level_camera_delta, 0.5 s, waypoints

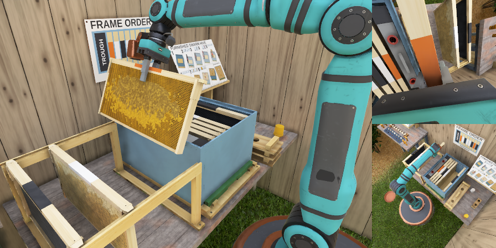R -137 219 809, -29 90 -33, -59 -44 -68, 27. Base. Camera 716, -1 44 90, 100 1 0

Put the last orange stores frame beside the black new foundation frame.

R623495673499500501488 B500500500
